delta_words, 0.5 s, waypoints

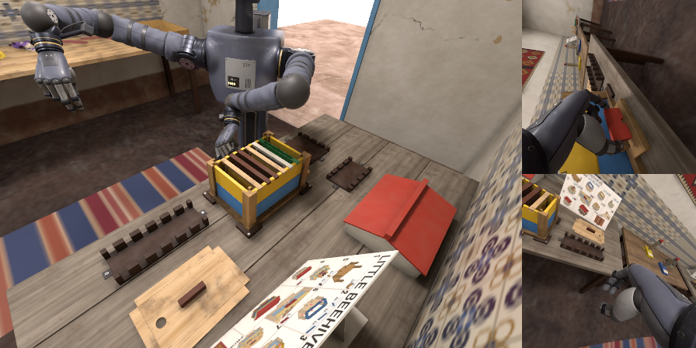R -524 338 650, 0 100 0, 39 0 -92, 22, tips 15 29 124, 24 65 126, 6 66 126, -10 40 66, -21 39 60. L -83 577 698, 43 79 -44, 71 0 70, 43, tips 15 -7 125, 16 -86 126, 6 -44 69, -10 -40 62, -21 -39 55. Base. Camera 635, 3 67 74, 100 -4 0

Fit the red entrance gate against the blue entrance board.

R right 0 close 1t500499500i500499500m500500500r500500500l501500500 L right 6 up 23 near 5 tipaway 0 close 14t501481499i501519499m500500495r500499495l500499497 B500500500
